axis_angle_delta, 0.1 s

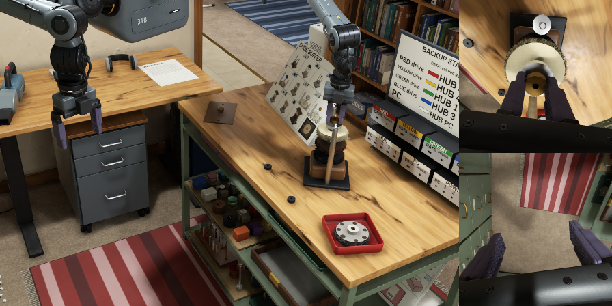R 300 -463 395, 0 0 -100, 0 100 0, 94. L 562 344 230, 0 -1 -100, 88 48 0, 30. Base. Camera 1340 -1089 1099, -55 64 -54, 74 67 3

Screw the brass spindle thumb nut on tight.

right position: 0.0 0.0 0.0
left position: 0.0 0.2 -0.1; rotation: 0.02 -0.01 -1.00 29.5; gripper: 0.1
base: 0.0 0.0 0.0
